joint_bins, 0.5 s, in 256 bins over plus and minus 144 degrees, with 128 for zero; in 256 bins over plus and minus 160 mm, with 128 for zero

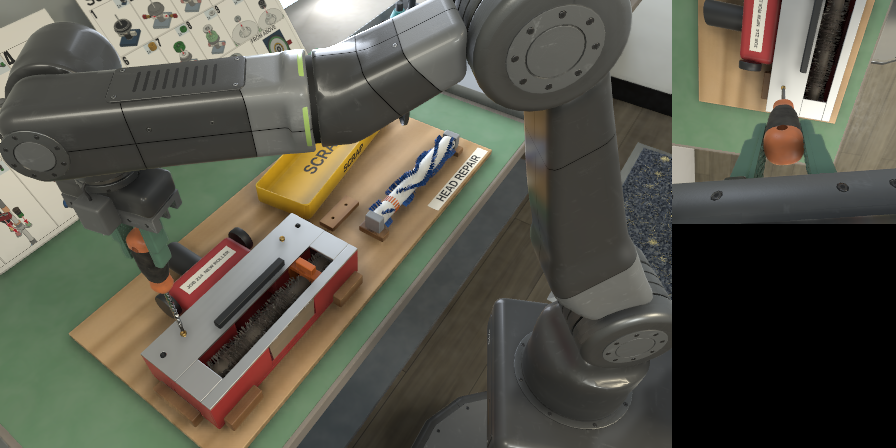R joints -16 33 59 0 88 -64, 610 86 1126, 0 0 -100, -98 18 0, 31. Torso joints 444. Base. Camera 306 434 1600, 15 -66 -74, -98 -19 -3

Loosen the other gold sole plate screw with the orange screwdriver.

128 128 128 128 128 184 50 128 128 128 128
